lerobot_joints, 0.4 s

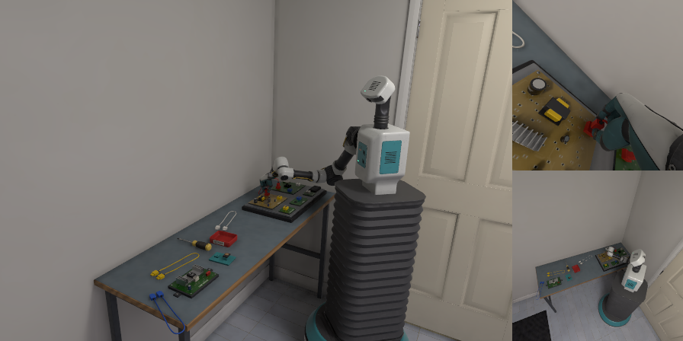R joints 3 34 101 0 -83 45, 414 -492 70, -12 -14 -98, 72 -69 1, 0, tips 11 40 122, 16 60 126, 7 45 61, -10 43 56, -22 41 51. Torso joints 375. Base. Camera 862 1559 888, -17 -93 -31, -98 18 1
{"j1.pos": 2.9, "j2.pos": 34.4, "j3.pos": 101.4, "j4.pos": 0.4, "j5.pos": -83.3, "j6.pos": 45.2, "grip.pos": 0, "thumb_x.pos": 11.1, "thumb_y.pos": 40.0, "thumb_z.pos": 122.4, "index_x.pos": 16.3, "index_y.pos": 59.6, "index_z.pos": 126.1, "middle_x.pos": 7.0, "middle_y.pos": 44.8, "middle_z.pos": 61.3, "ring_x.pos": -9.7, "ring_y.pos": 43.1, "ring_z.pos": 55.9, "little_x.pos": -22.0, "little_y.pos": 41.4, "little_z.pos": 51.0, "t1.pos": 374.8, "forward.pos": 0.0, "left.pos": 0.0, "turn_left.pos": 0.0}

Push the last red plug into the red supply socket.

{"j1.pos": 2.1, "j2.pos": 34.6, "j3.pos": 102.4, "j4.pos": 0.3, "j5.pos": -83.6, "j6.pos": 45.7, "grip.pos": 0, "thumb_x.pos": 18.1, "thumb_y.pos": 65.3, "thumb_z.pos": 110.7, "index_x.pos": 21.1, "index_y.pos": 29.0, "index_z.pos": 111.4, "middle_x.pos": 6.9, "middle_y.pos": 44.7, "middle_z.pos": 62.4, "ring_x.pos": -10.2, "ring_y.pos": 43.0, "ring_z.pos": 56.1, "little_x.pos": -21.7, "little_y.pos": 41.4, "little_z.pos": 51.1, "t1.pos": 374.4, "forward.pos": 0.1, "left.pos": 0.0, "turn_left.pos": 0.0}
